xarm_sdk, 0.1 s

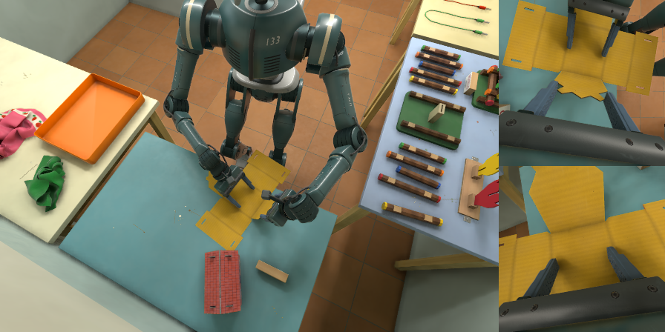R 498 62 17, 24 65 -72, 94 -34 0, 81. L 539 173 109, -15 -42 -89, -94 35 -1, 78. Base. Camera 765 184 945, -39 -14 -91, -27 96 -3
right.set_servo_cartesian([497.8, 62.4, 17.2, 179.7, -43.9, 70.0])
right.set_gripper_position(627)
left.set_servo_cartesian([539.1, 172.8, 109.2, -179.3, -26.5, -111.0])
left.set_gripper_position(600)
base.move(0.0, 0.0, 0.0)

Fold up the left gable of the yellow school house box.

right.set_servo_cartesian([498.5, 61.8, 9.8, 179.2, -43.2, 70.2])
right.set_gripper_position(626)
left.set_servo_cartesian([525.8, 137.5, 112.1, -179.3, -36.6, -111.0])
left.set_gripper_position(569)
base.move(0.1, 0.1, 0.0)
